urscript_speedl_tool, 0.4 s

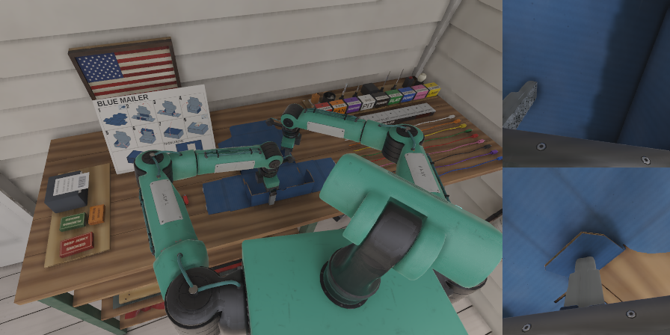R 171 852 784, 4 100 3, 29 -4 96, 0. L 76 880 612, 0 100 2, 29 2 -96, 109. Base. Camera 893, 1 77 64, 100 -2 0

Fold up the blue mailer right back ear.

speedl(in_tool([-0.076, 0.047, -0.050, -0.01, -0.02, -0.98]), a=5) # right
rq_move(176) # right
speedl(in_tool([0.000, 0.000, 0.000, 0.00, 0.00, 0.00]), a=5) # left
rq_move(0) # left
set_base([0.000, 0.000, 0.000])
